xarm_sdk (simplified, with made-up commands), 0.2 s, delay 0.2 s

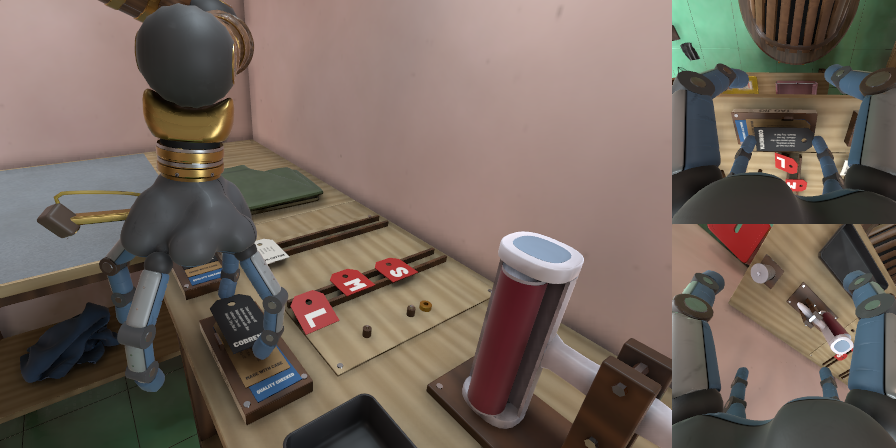R 645 -424 317, 0 0 -100, 0 100 0, 195, tips 0 -110 179, 109 0 179, 0 109 179, -109 0 179. L 334 -31 59, -12 -3 -99, -76 65 7, 146, tips 0 84 179, 76 0 179, 2 -81 178, -83 2 178. Camera 304 -397 365, 44 77 -45, 87 -48 3
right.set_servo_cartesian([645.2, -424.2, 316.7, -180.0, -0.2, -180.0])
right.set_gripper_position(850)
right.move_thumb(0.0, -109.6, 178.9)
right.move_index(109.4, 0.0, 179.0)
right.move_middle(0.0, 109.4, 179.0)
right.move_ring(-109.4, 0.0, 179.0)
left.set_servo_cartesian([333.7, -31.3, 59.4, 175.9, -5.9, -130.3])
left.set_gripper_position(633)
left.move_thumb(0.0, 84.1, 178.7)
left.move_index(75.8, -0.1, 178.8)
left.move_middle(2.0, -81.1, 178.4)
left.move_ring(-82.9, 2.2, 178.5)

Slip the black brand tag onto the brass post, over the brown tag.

right.set_servo_cartesian([645.1, -424.3, 316.7, -179.9, -0.1, -180.0])
left.set_servo_cartesian([333.5, -31.4, 55.3, 175.9, -6.1, -130.3])
left.set_gripper_position(570)
left.move_thumb(0.0, 85.0, 178.7)
left.move_index(75.4, -0.1, 178.8)
left.move_middle(-0.1, -76.8, 178.6)
left.move_ring(-79.1, 0.1, 178.7)
